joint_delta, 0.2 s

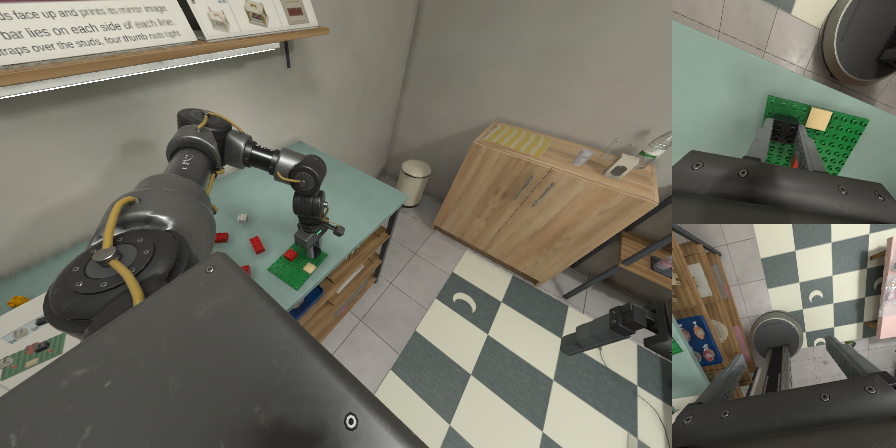R joints 127 31 -87 138 -79 36 -158, 350 -155 353, 0 0 -100, 0 -100 0, 110. L joints 88 59 -110 120 -72 -12 -115, 401 401 41, 0 0 -100, -99 -11 0, 30. Torso joints 744. Base. Head 40 47. Camera 111 75 640, 52 43 -74, 64 -77 1

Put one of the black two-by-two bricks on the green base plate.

L498500500499501499499470 B500500500
